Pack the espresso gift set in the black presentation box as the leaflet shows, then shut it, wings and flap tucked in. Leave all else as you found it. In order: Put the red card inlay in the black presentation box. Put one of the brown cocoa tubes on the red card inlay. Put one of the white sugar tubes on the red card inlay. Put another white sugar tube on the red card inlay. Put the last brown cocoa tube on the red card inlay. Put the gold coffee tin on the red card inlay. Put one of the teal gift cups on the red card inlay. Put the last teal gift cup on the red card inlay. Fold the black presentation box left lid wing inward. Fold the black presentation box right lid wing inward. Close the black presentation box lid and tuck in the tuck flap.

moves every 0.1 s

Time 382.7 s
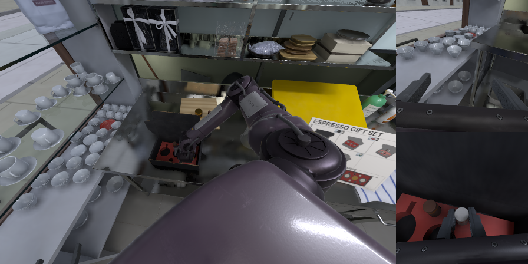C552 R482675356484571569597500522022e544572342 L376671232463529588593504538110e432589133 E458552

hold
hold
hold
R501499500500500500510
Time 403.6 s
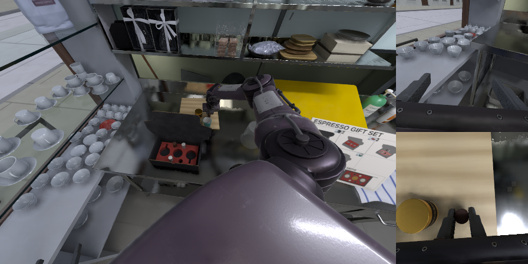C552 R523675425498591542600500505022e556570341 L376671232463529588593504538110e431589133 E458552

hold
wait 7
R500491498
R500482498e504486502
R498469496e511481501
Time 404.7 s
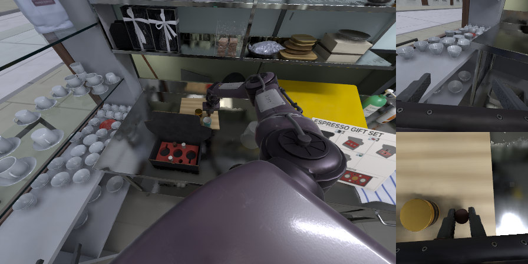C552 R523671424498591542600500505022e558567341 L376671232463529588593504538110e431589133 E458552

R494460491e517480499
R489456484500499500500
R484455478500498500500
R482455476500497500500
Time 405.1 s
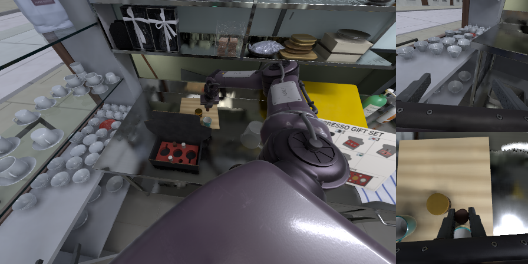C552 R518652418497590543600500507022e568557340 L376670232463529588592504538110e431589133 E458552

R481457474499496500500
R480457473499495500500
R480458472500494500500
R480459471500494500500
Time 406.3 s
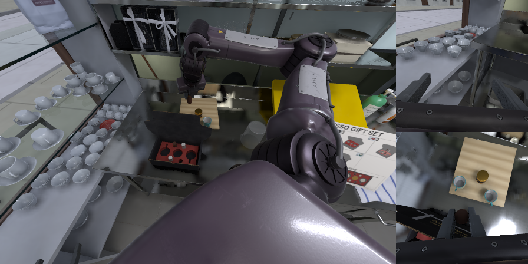C552 R491602376485590540594500534022e573540337 L376670232463529588592504538110e431589133 E458552

R478485454500497500500e482469499
R479497453499498500500e479469498
R482509453e475474499
R486522458500501500500
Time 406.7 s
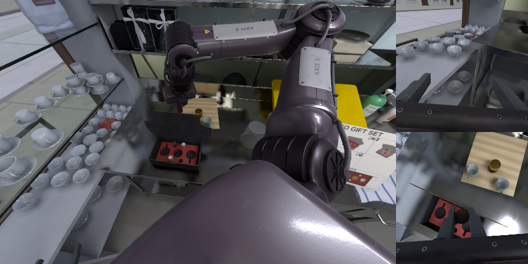C552 R482601356484590539593500537022e565527336 L376671232463529588592504538110e431589133 E458552

R489533463500503500500
R492541469499504500500
R495544474499506500500
R498547478500508500500e460510507
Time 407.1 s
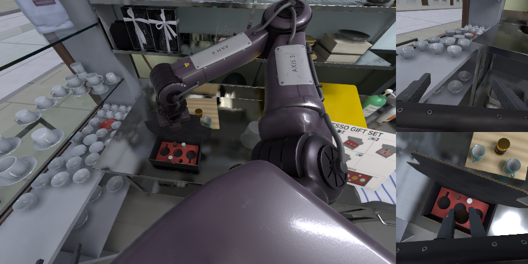C552 R478618342488591540595500531022e549528340 L376671232463529588592504538110e432589133 E458552

R500548481500510501500e458514505
R501549484500513501500e459522505
R503550486500514500500e459527503
R504551488500515500500e460530500
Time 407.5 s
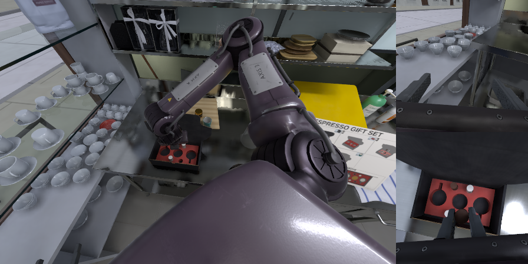C552 R478641335495591542599500512022e530537341 L376671232463529588592504538110e432589133 E458552

R504550490500516501500e466533498
R504547492500516501500e474536497
R504541495500513500500e482536497
R503530497500507500500e489525496
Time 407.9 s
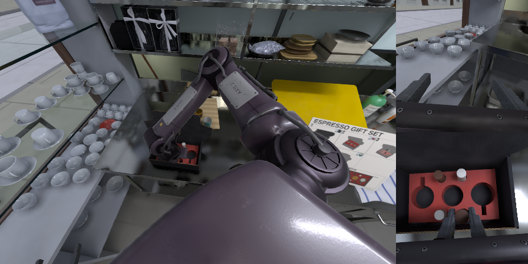C552 R479662331505590542599500489022e518552340 L376670232463529588592504538110e432589133 E458552

R503519499
R502509500
hold
hold
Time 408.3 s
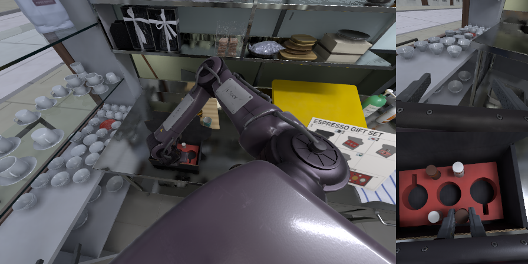C552 R479667331506591542599500487022e517556339 L376671232463529588593504538110e432589133 E458552

hold
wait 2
R502500501
hold
hold
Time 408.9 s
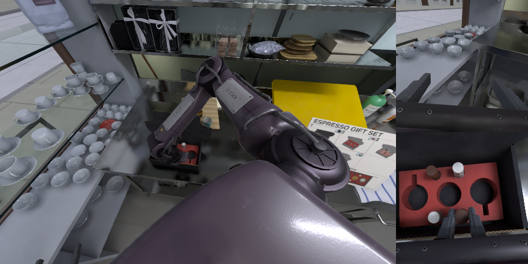C552 R480667331506591542599500487022e517556339 L376671232463529588593504538110e432589133 E458552

hold
R501500499
R501503499
R501505499
R501505500
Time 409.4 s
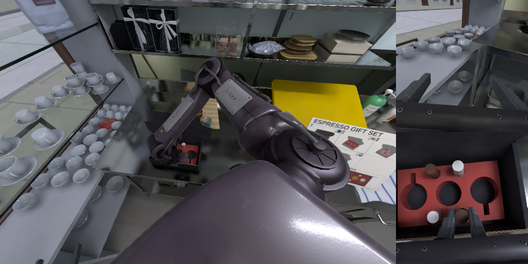C552 R479669331506591542599500487022e517557339 L376671232463529588593504538110e432589133 E458552

R501505500
R502505500
R502504500
R501504500
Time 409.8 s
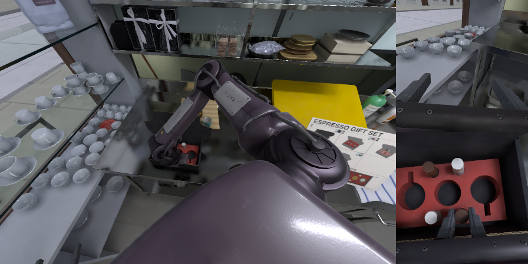C552 R479671331506591542599500487022e516558339 L376671232463529588593504538110e432589133 E458552

R501505500
R501505500
R502505499
R502505499
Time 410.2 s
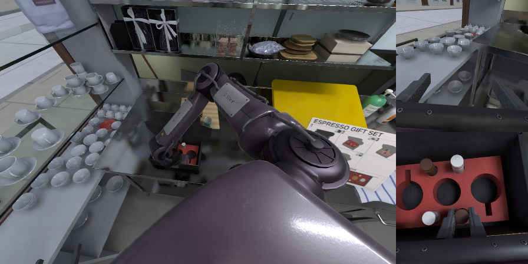C552 R480674331506591542599500487022e516560339 L376671232463529588593504538110e432589133 E458552

R501504500
R501504500
R501504500e503508500
hold
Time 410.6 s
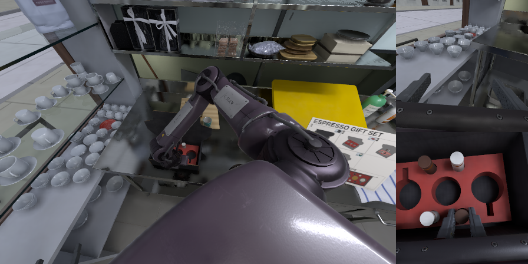C552 R479676331506591542599500487022e516562338 L376671232463529588593504538110e432589133 E458552

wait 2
R501500500500500500510
R501500500500500500508
hold
R502499500
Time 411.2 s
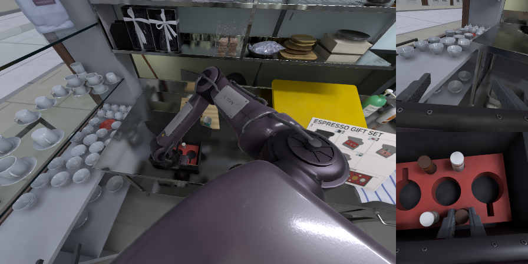C552 R479676331506591542599500487029e516563338 L376671232463529588593504538110e432589133 E458552

hold
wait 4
R501499499
R501497499
R501493500
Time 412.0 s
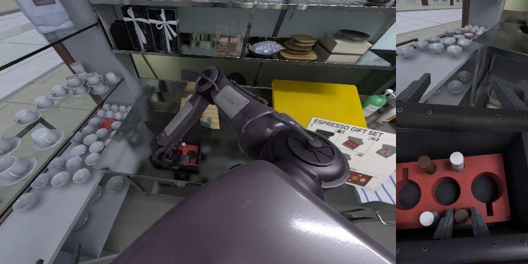C552 R479675331506591542599500487030e516563339 L376671232463529588593504538110e432589133 E458552

R501487500
R501473502500497500500
R500459504501492500500
R499452507502487500500e517465505
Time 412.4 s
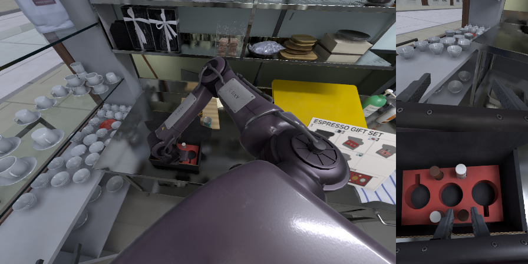C552 R479664332503590543600500493030e520555340 L376671232463529588593504538110e432589133 E458552

R498449510503484500500
R497448513503484500500
R497448515503485500500
R497449517503486500500
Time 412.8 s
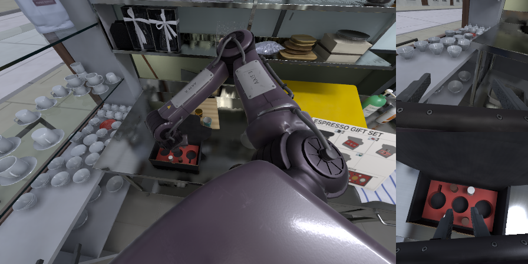C552 R477640337492588546598500517030e533540342 L376671232463529588593504538110e432589133 E458552

R497450519503487501500e537476497
R497451521502489501500e538478495
R498452524503491501500e535484494
R499456529503492501500e533489493
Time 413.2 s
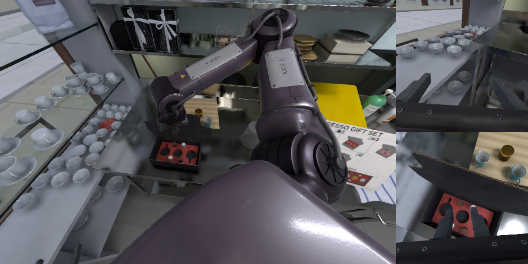C552 R475619347482586548594500535030e549531340 L376671232463529588593504538110e432589133 E458552

R500460535503493501500e531495493
R504470542503495501500
R508482547503497501500
R512498549503499501500
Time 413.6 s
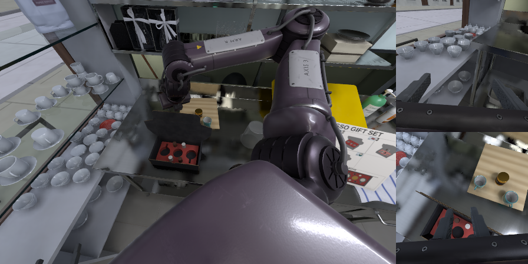C552 R476605365477584549591500542030e563531338 L376670232463529588593504538110e431589133 E458552

R516511548503500501500
R518522544502501502500
R519528541502502502500
R520533537503503501500
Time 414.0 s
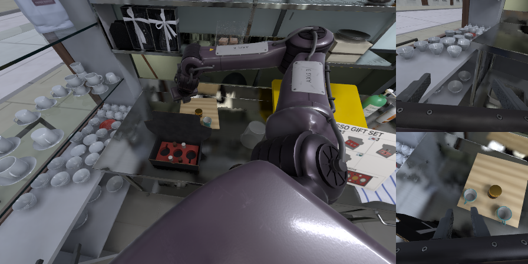C552 R482613385476582552591500541030e571539337 L376670232463529588593504538110e431589133 E458552

R519535534503504501500e506520501
R520538532503505501500e503521502
R521540531503505501500e500518502
R520540529502505501500
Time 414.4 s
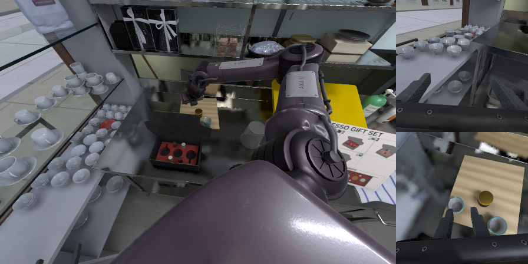C552 R491630401479580557594500535030e572547338 L376670232463529588593504538110e431589133 E458552

R520540527502505501500e494518505
R520541525502505501500
R520543525502506501500
R518542523502505501500
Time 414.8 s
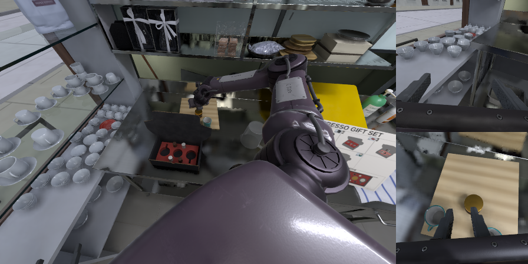C552 R500649414484578560596500527030e568555340 L376671232463529588593504538110e431589133 E458552

R516540520502504501500
R511531515501503501500
R504521508
R500510503501501501500
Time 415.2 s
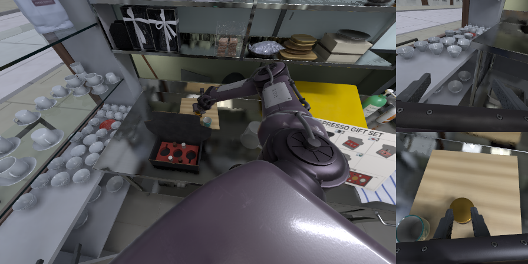C552 R505663421486577562597500522030e562561341 L376671232463529588592504538110e431589133 E458552

R500503499
R500500498500500500500
hold
R500499499500500500540
R500499499500500500540
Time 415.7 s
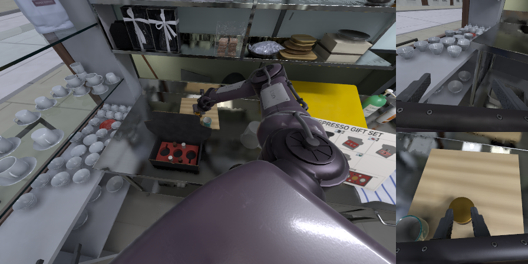C552 R505664422486577562598500522030e561562342 L376671232463529588593504538110e431589133 E458552

R500499499500500500540
R500499499500500500540
R501499499500500500540
R501499499500500500532
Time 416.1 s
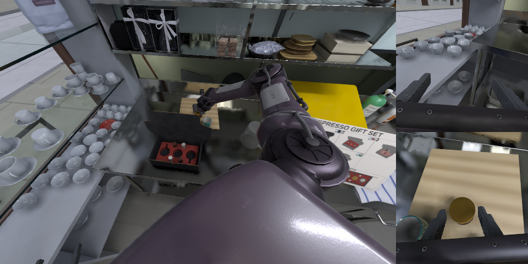C552 R505664422486577562598500522063e561562342 L376671232463529588593504538110e431589133 E458552

hold
hold
hold
hold
hold
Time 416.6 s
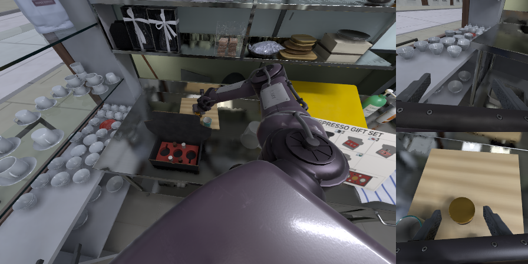C552 R505664422486577562598500522080e561562342 L376671232463529588593504538110e431589133 E458552

hold
hold
R500503500
R499507502
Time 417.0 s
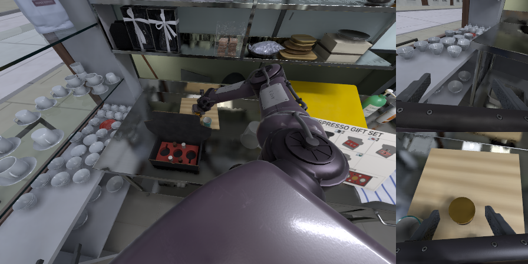C552 R504665422486577562598500522081e560562342 L376671232463529588592504538110e431589133 E458552

R499510503
R499511505
R499512505
R499512505
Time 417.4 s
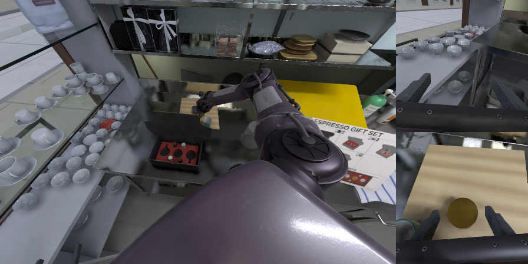C552 R504671424486577562598500522081e556566342 L376671232463529588592504538110e431589133 E458552

R500511504
R500510503
R500506502
hold
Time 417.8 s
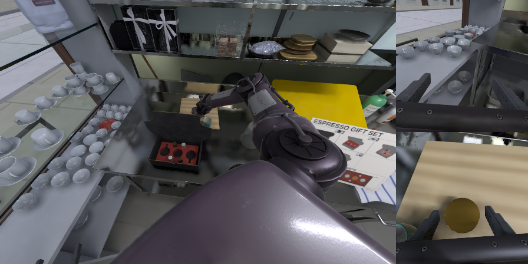C552 R503675426486577562598500522081e552569342 L376671232463529588592504538110e432589133 E458552

hold
hold
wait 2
R501499499501500500467
hold
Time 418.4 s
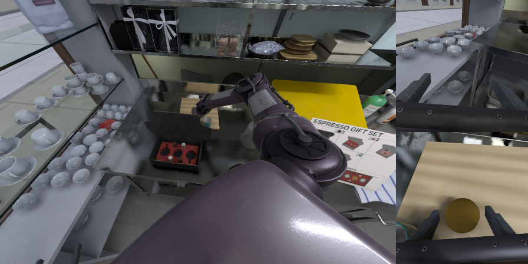C552 R503675426486577563598500522081e552569342 L376671232463529588593504538110e432589133 E458552

R501499499500500500500
hold
hold
hold
hold
R501499499500500500492
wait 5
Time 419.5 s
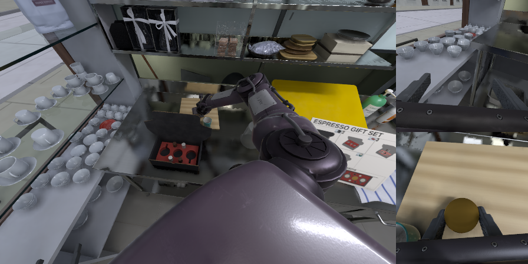C552 R503675426486577563598500522054e552569342 L376671232463529588593504538110e432589133 E458552

R501492499
R500483499
R495471498500497500500
R488461495500493500500
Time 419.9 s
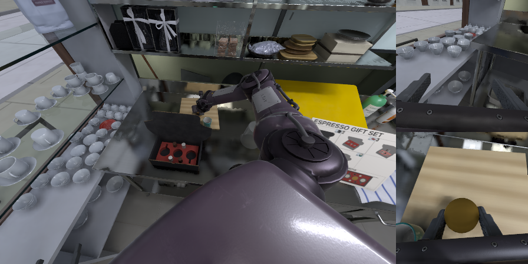C552 R502668426485577562597500524054e556565342 L376671232463529588593504538110e432589133 E458552

R478458491500489500500
R468460488500486500500
R463462485500484500500
R463463483500484500500
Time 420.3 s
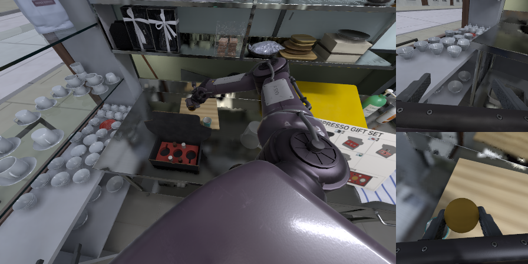C552 R489650421473577558590500543054e561557342 L376671232463529588593504538110e431589133 E458552

R463465481500484500500
R462466480500485500500
R462468478500486501500
R462469476500486501500
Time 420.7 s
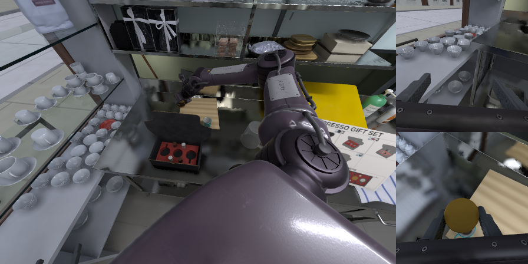C552 R473635412460576550578500563054e561551342 L376671232463529588592504538110e431589133 E458552

R462471474500487500500
R461472473500488500500
R462474471500489500500
R463475470500490500500e481487502
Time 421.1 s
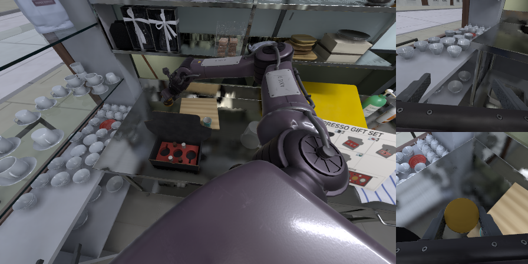C552 R455623400451576542565500576054e556547343 L376671232463529588592504538110e432589133 E458552

R464478467500491500500
R465480465500492500500
R466484462500494500500
R468487461500495500500
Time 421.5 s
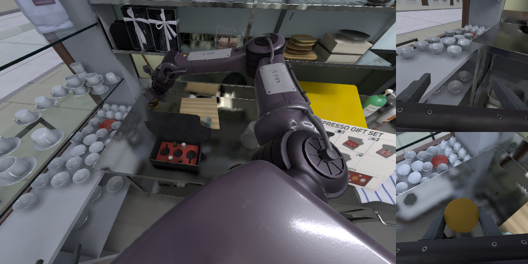C552 R439614384446577536555500584054e548543343 L376671232463529588592504538110e432589133 E458552

R472493457500495500500
R477500454499496501500
R486509453500498501500e484500500
R495516454500498500500e488502500
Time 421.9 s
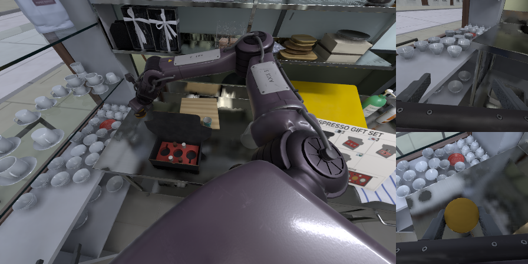C552 R429615364444577532550500587054e541542343 L376671232463529588592504538110e432589133 E458552

R507524459e497507501
R518532464500500500500
R526534472500501501500
R532535478500502501500
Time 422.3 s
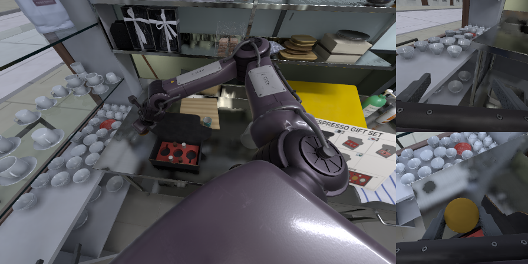C552 R435628348444576532550500587054e543546344 L376671232463529588593504538110e432589133 E458552

R536535484500502500500
R538535488500503500500
R539534492499504500500e523513498
R541534494500504500500
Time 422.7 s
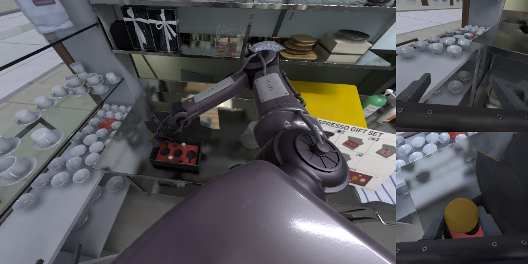C552 R451644343446577535554500584054e553553344 L376671232463529588593504538110e432589133 E458552

R541533497500504500500e532519495
R541532500500504500500e534524490
R536532502500504500500e528522490
R528531502500503501500e519520491
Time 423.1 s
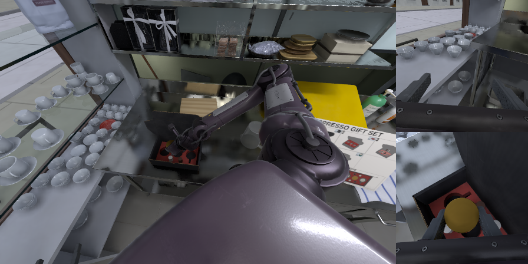C552 R468659343449577538559500581054e566562340 L376671232463529588593504538110e431589133 E458552

R516525502e507515495
R506518500500501500500
R500509499
hold
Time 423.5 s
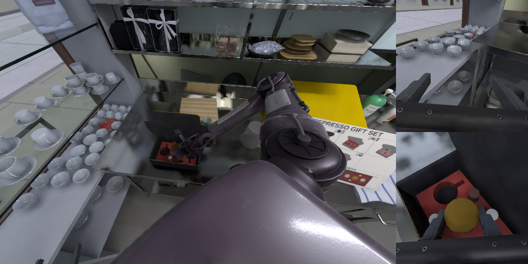C552 R472667343449577539561500579054e567567339 L376671232463529588593504538110e431589133 E458552

hold
hold
hold
R502501500
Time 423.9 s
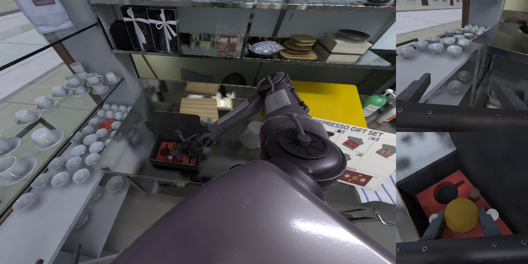C552 R472667343449577539561500579054e567567339 L376670232463529588592504538110e431589133 E458552

R502503501
R502503500
hold
R501501499
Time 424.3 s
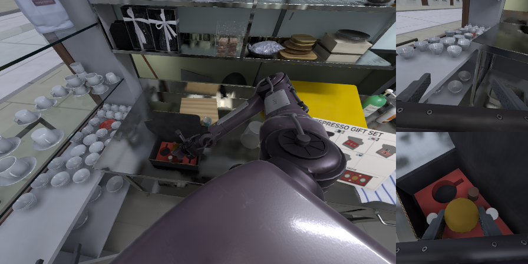C552 R473669343449577539561500579054e567567339 L376671232463529588593504538110e431589133 E458552

R501503500
R501504500
R501504499
R501504499
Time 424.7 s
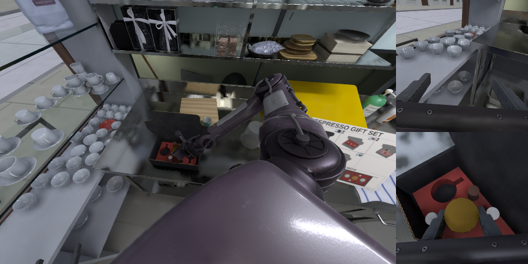C552 R472670343449577539561500579054e566568339 L376671232463529588593504538110e431589133 E458552

R501505500
R501505500
R501504499
R501504499
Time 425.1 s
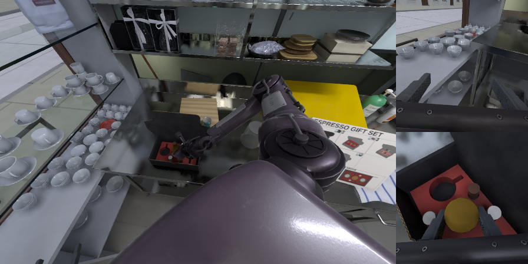C552 R472673344449577539561500579054e565569339 L376671232463529588593504538110e431589133 E458552

R501504499
R501505500
R501504500
R501502499
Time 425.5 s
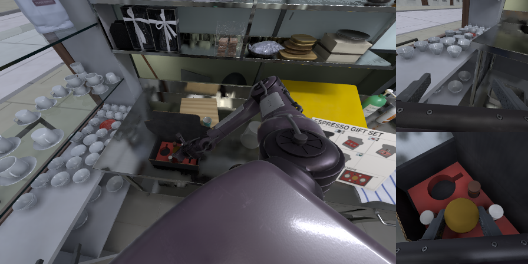C552 R472675344449577539561500579054e564571340 L376671232463529588593504538110e431589133 E458552

hold
hold
hold
R501499500501500500510
R501499500501500500507
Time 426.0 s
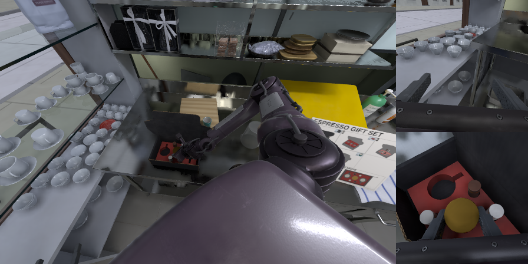C552 R472675344449576539561500579054e564571340 L376671232463529588593504538110e431589133 E458552

hold
hold
hold
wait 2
R501498499
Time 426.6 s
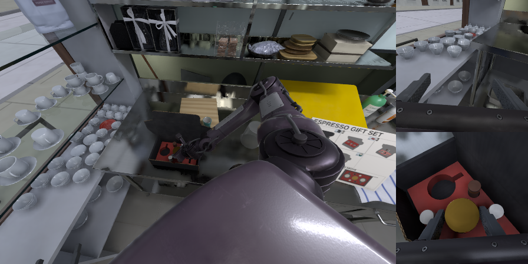C552 R472675344449576540561499579061e564571340 L376671232463529588593504538110e431589133 E458552

R501494499
R501489500
R507481500499502499500
R518472499498506497500
